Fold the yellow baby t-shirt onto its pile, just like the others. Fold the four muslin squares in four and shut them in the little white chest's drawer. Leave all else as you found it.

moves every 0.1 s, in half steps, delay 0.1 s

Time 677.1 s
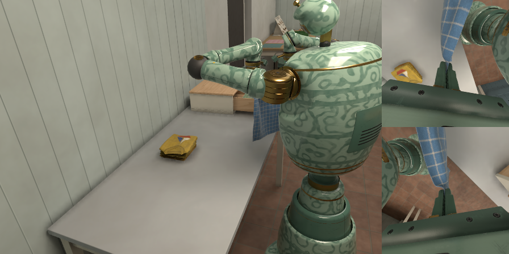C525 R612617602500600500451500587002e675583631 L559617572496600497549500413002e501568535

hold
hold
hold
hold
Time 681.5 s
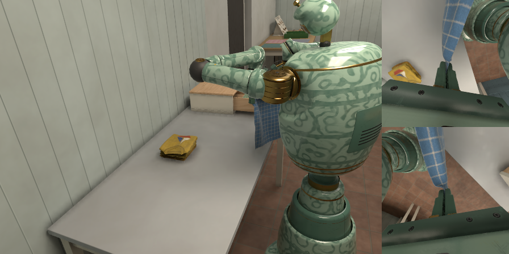C525 R612628603507600504451500587002e673587631 L559628573488599493549500413002e503572539

R486520525505500495500 L486520525497500505500
R483518528503500495500e487502499 L485516529497500505500
R481516530503500497500 L484514531
R482514532 L482514532499500502500
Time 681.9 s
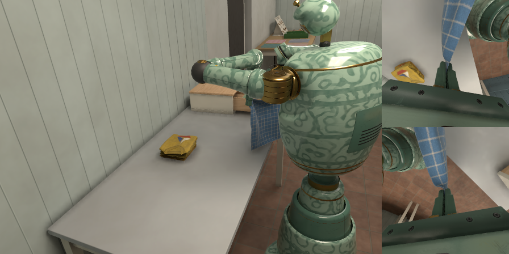C525 R609631608511599505451500587002e670588631 L556631579485599491549500413002e505574542

R482512532501500498500 L480514532499500502500
R480512532501500498500 L480514534499500504500e505520509
R480516534503500497500 L482514534
R480518534 L482516534501500502500
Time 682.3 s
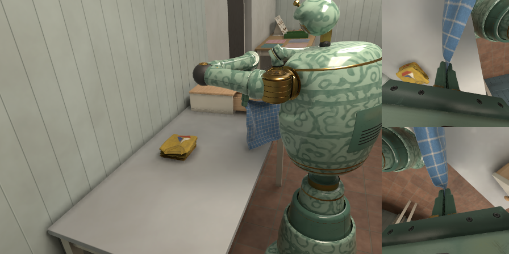C525 R605634615513599506451501587002e667591631 L552634586483598490549499413002e506578544

R482516532 L482516534501500502500
R482518532 L482518532
R482518534502500499500 L482518532501500502500
R482520532 L482518534
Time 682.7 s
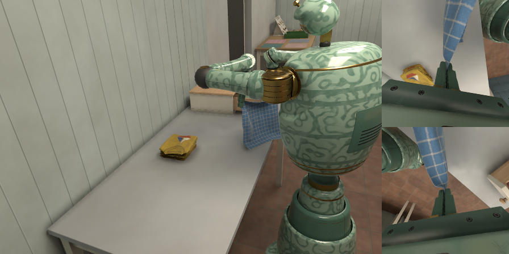C525 R601639624514599507451500587002e665595630 L547639594482598490549500413002e508582546

R479520530e483528492 L482520534
R482520532 L482520532
R483520529 L483520529
R483520529 L485520529
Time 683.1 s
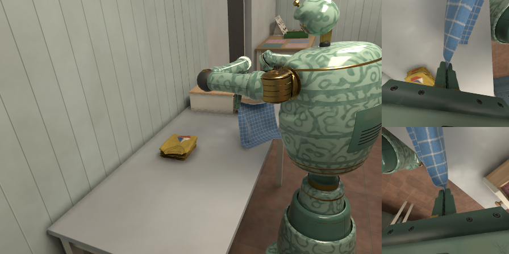C525 R597644630514599507451501587002e661600628 L543643600482598489549500413002e510586548

R483520528 L485520529
R485520527 L485520527
R486520526 L485518527
R486520525 L486518525
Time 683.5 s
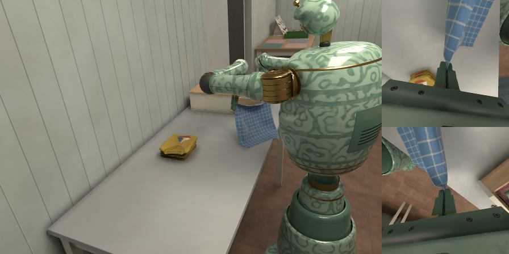C525 R594648636514599507451501587002e658604627 L540648606482598489549499413002e512590550

R485518523 L488518524
R487518520e482522488 L489520522e514524507
R487518520 L487518522
R489516520 L489516520
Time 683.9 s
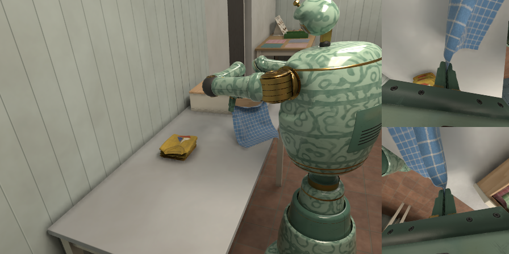C525 R591652640514599507451501587002e654608624 L538651611482598489549499413002e515595552

R490516517 L491514519
R490514517 L490514517
R492514515 L493514514
R496508507 L496508507
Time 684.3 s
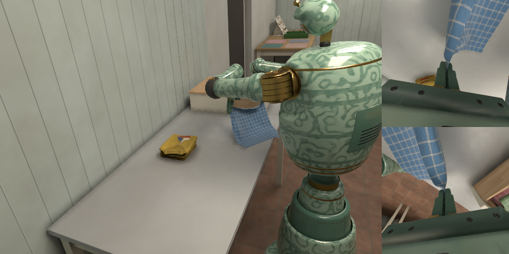C525 R589655644514599507451501587002e651610623 L536655614482598489549499413002e518597553

hold
hold
R500498500
hold
hold
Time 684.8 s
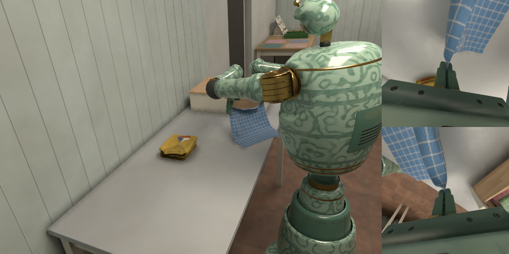C525 R589655645514599507451500587002e651610622 L536655615482598490549500413002e518597554

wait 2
R497502505502500499500 L495502505
R495504512501500498500 L493506512499500502500
R492508515501500498500 L492510517
R494512516501500498500 L492514517499500502500
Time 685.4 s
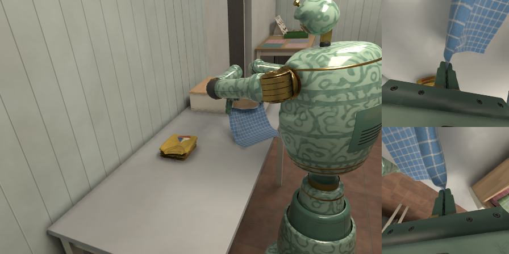C525 R588656646515599508451500587002e649610622 L534656616481598489549500413002e520598555

R497518511503500497500 L494518510499500504500
R499520504 L497522505
R503522497 L499522498
R508520490502500501500 L504520491502500501500
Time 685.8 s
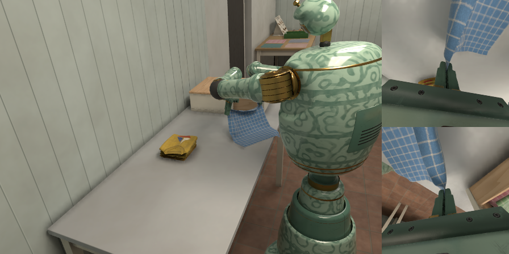C525 R588660648517598509451500587002e647612620 L533660618479597488549500413002e523600556

R514514482505500503500 L509514481505500503500
R517506477507500502500 L512506476507500502500
R517504471505500503500 L515502473507500502500
R517504471505500503500 L515504471505500503500
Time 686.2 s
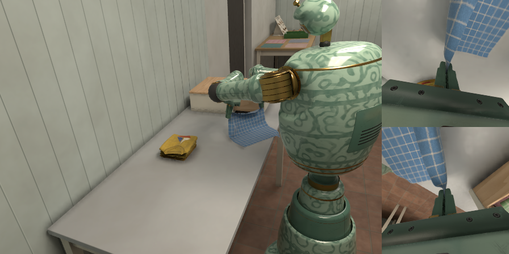C525 R590663644515598513451496587002e653615621 L535663615477597492549504413002e519602553

R517506471507500504500e529520498 L515508471505500505500
R517508472507500504500 L515510471507500504500
R517512472507500504500 L517512471509500504500
R515514473508500506500 L517512471509500504500
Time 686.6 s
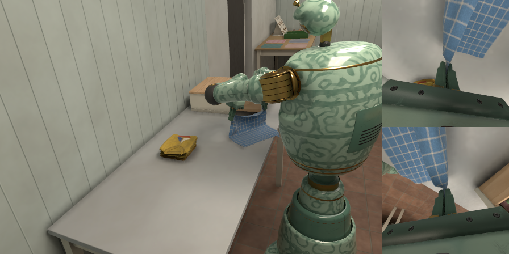C525 R593665638512598518451490587002e659619620 L538665609474597497548510413002e515603548

R515514473510500506500 L515514471508500506500
R517514472509500504500 L515514473508500506500
R515516473509500504500 L515516473509498504500
R514518474508500506500 L515518473509498504500
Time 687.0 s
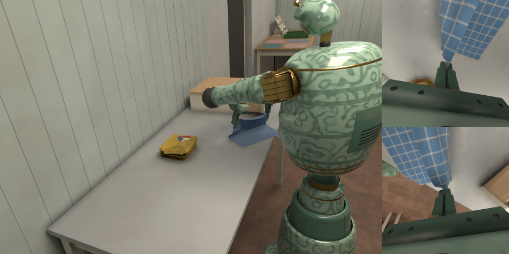C525 R597668633508597525452482586002e665622619 L541668603470595503548518414002e512606545

R514518475508500506500 L514518475510500506500
R515518477510500506500 L513518478510500506500
R513518478510500506500 L513518478510500506500
R513518478510500506500 L513518478508500506500
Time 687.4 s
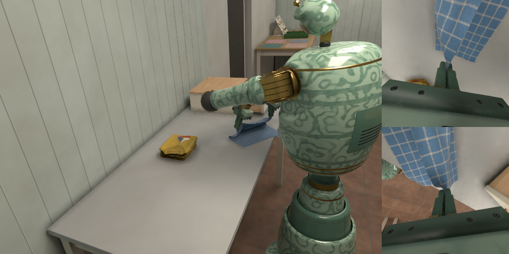C525 R599672628504595532453474584002e669626617 L544672598467594510547526416002e511609542

R511518480507500504500 L511518480507500504500
R511518480507500504500 L512518482507500504500
R510518483507500502500 L510518483507500502500
R510518483505500503500 L510516483505500503500
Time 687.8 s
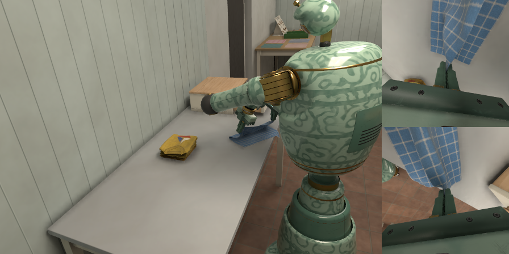C525 R602676623501593538454467582002e673629614 L547677594464592516546533418002e511612541

R508516485505502503500 L510516483505500503500
R508516485505500503500 L510516485505500503500
R507514488505500503500 L507516488505500503500
R507514488 L506514490
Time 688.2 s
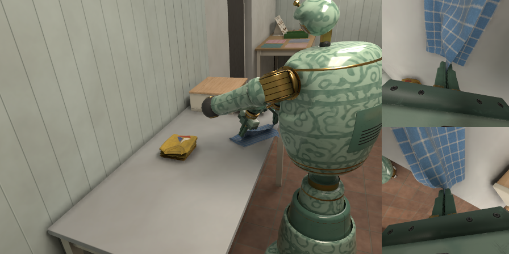C525 R603680621500591540454464581002e675632612 L548680591462591519546536419002e512614539

R504508493502500501500 L504508493502500501500
hold
hold
hold
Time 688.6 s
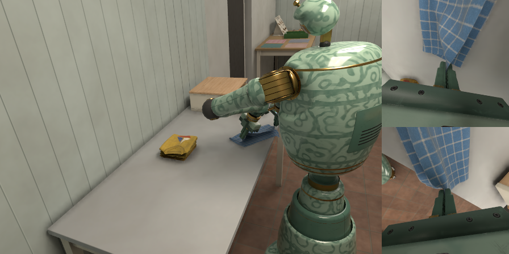C525 R604681620499591542455462581002e675632612 L549681590461590520545538419002e512615539

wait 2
L497494505
L494488508498500499500
L492486510495500497500
R500500500 L494486510
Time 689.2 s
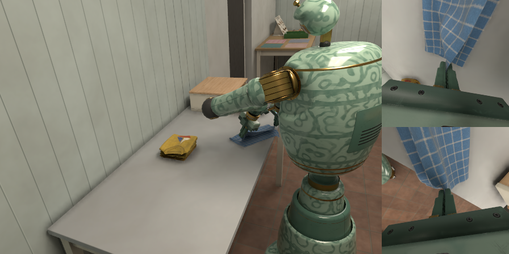C525 R604681620499591542455462581002e675632612 L548679591462591519546536419002e512614539

L493486512498500499500
L492484515498500499500
L492484517495500497500
L492484517495500497500
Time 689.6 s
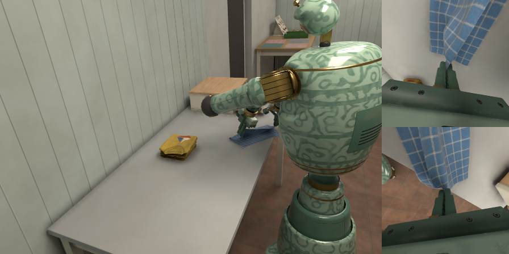C525 R604681620499591542455462581002e675632612 L546676595464592516546532417002e511611541

R500500500498500501500 L490484517495500497500
L489484520495500497500
L489486522495502497500
R502500499 L487488522495502497500
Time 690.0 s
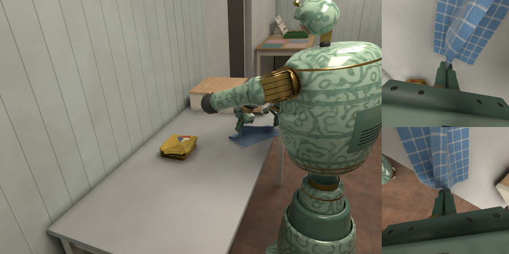C525 R604681620499591541455463581002e675632612 L544673599465593513547529416002e512609542

L487488522493500498500
L488488524493500496500
R500500500 L488488524493500496500
R500502500 L487492522493500496500
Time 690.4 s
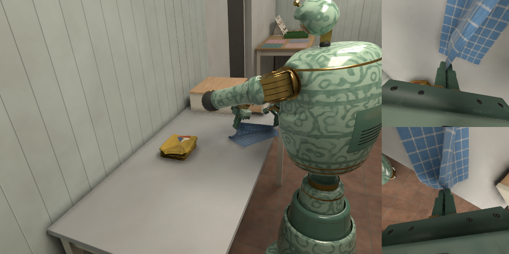C525 R604681620499591541455463581002e676632612 L541671604468595507547522415002e513607545

L490500517495500497500
R501504498502500501500 L496508507498500499500
R501506498 L501514496502500501500
R503506497504500501500 L507520488507500502500
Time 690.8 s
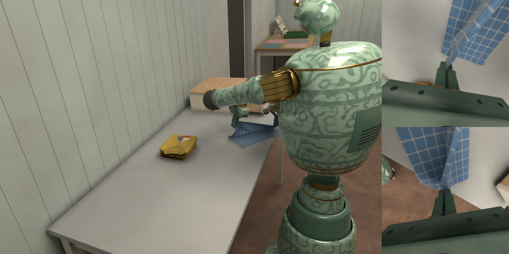C525 R604682620498591542455462581002e676633611 L540673605469595506547521414002e514608546

R503504497 L509520481509500504500
R501504498502500501500 L509518479510500506500
L510516477510500506500
R501504498 L511516478508500506500
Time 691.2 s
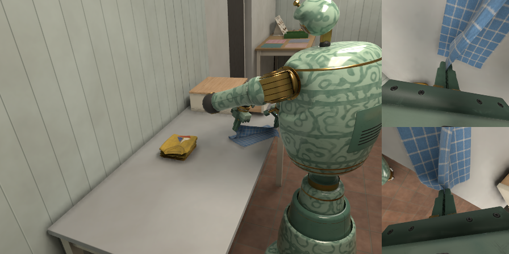C525 R604683619497590543455460580002e676633611 L542677601466593512546528416002e513611543

R501504498502500501500 L509516479507500504500
R501504498 L509516481507500504500
R501502498 L509516481507500504500
R501502498502500501500 L510516483507500504500
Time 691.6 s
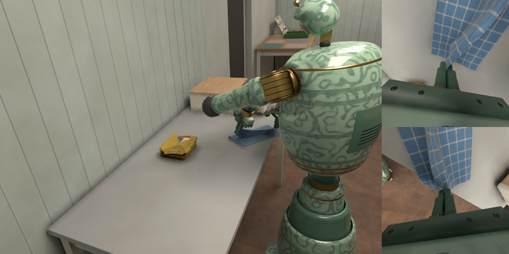C525 R604684619497590544456459580002e677634610 L544680597463591517545534418002e512614541

R501504498 L508514483507500504500
R503504495 L508514485507500504500
R503504497 L507514486507500502500
R501504498502500501500 L507514488507500502500
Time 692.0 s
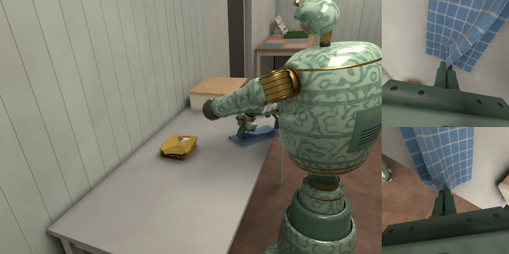C525 R605685618496589545456458579002e677634610 L546684594460589523544540420002e513616539

R501504498 L505512488507500502500
R501504496502500501500 L504510491505500503500
R501502498 L502506493
hold
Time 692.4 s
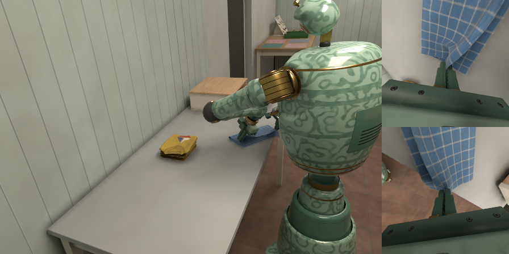C525 R605686618496588547456456578002e678635609 L546686592459588525543543421002e513618537

hold
hold
R501504498 L501506498502498501500
R503510497500502500510 L503510495502498501510
R503510495496502499500 L504510493498498501500
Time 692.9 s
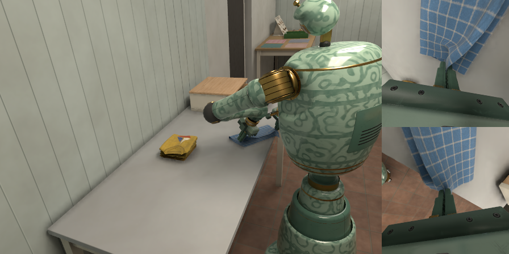C525 R605688617496588547457457579012e678635609 L547687592458587525544544422012e513619537

R503506495493500496514 L503506495493500498514
R503504497488500493500 L503504495488500493500
R503504495485500492500 L503504495485500490500
R505504488478500487500 L507504488478500487500
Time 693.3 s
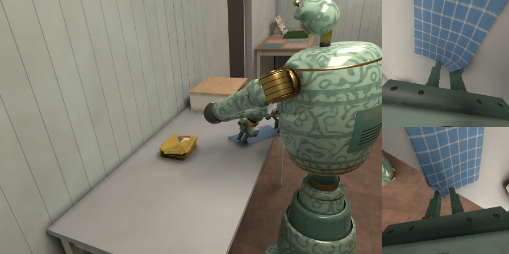C525 R606689616501593538455467583020e677635609 L547689590463591517546534418020e514619538

R511504480472498483500 L511504478471502485500
R515502473473500485500 L517502471473500485500
R516500469480500489500 L520502466480500489500
R518500468490500494500 L521500463490500494500
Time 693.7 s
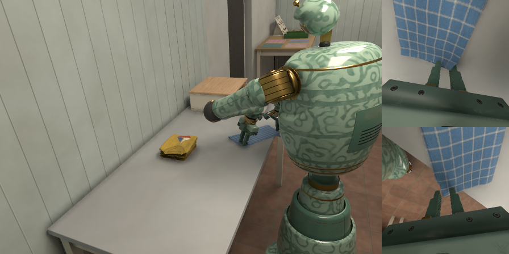C525 R609689611510597522452485587020e675634610 L551689584471596501548515414020e513618538

R520498468 L521498463
R520494468 L520494466
R517484471 L518484468
R513468478 L515464477496500499500
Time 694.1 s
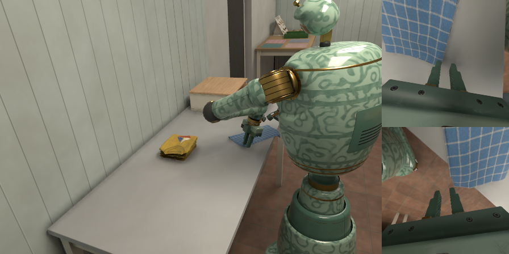C525 R613687604510597521452486587020e677634610 L555687577472596501548515414020e512618537

R512454482499500498506 L511442487491500496506
R512446492 L508428506488500495500
R514446498 L507426519488500495500
R509464502 L505450517493500496500
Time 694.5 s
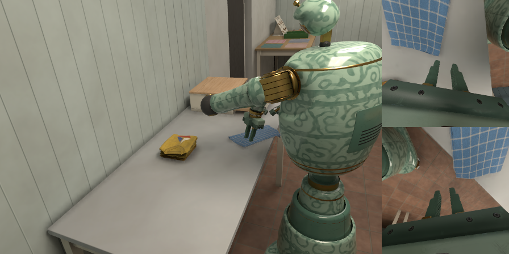C525 R615677603510597521452486587020e677629615 L556674579475597494549508413026e511608542

R504486501
hold
hold
hold
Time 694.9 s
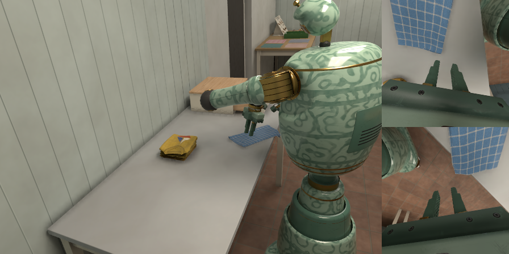C525 R615676603510597521452486587026e677627616 L557672580476597493549506413026e511606543

hold
B502499496
B506495484
B512491467
B517486453
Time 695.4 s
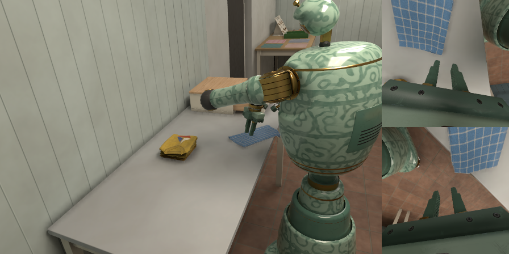C525 R618675605511597521455486588026e683627617 L559672583476597494546506412026e513607551

B521484445
B521483444
B519485449
B515488460
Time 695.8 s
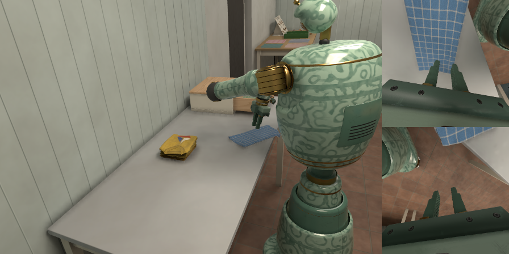C525 R637676617514597518471486595026e701627617 L575672606475597498530506405026e523607579

B509493476
hold
hold
hold
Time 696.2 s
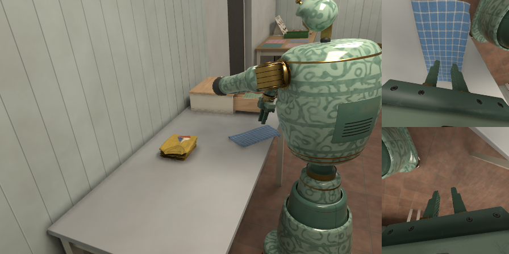C525 R642676619515597518475486596026e706627617 L580672611475597499526506404026e527606587

hold
hold
R498496499493504504500 L502494501499504498500
R495492495488508508500 L504488501499510498500
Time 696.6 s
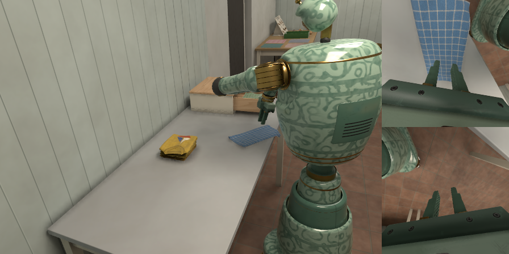C525 R642676619515597517475487596026e706627617 L580672611475597499526506404026e526606587

R495492495484510511500 L505484505499514496500
R495492495483512513503 L506484507499514496500
R493492496481512513500 L506484507499514496500
R493492496481512513500 L507482504499514496500
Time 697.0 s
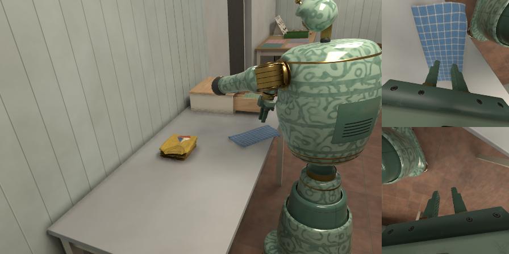C525 R641674619508600505483496599029e709627616 L581669612478597501517504402026e526605587

R493492496479514514500 L508482506499516496500
R492490494479516514503 L508482508499518496500
R490490494477516515500 L508482508496518495500
R488490495478514516500 L508480508496518495503
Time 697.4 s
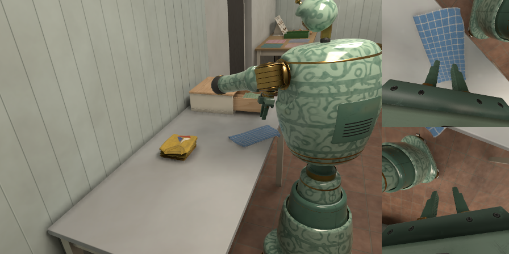C525 R639672617497599489493510599032e712627614 L583665613481598502505503400026e526604587

R488490495476516517500 L507480511498518494500
R491490496476516517503 L507480511498520494500
R491492496474516518500 L509480510498520494500
R488492495474518518500e513514480 L509480510499520496500
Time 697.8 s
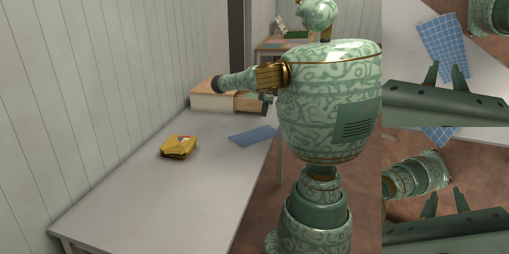C525 R637670617483595473502528596035e716628611 L584661616486599502491501400029e525603587

R488492495472518518500 L509480510498520494500
R488492495472518518503 L508480512498520494500
R491494496478514516500 L507486511499518496500
R493494498485512512500 L506488509499514496500
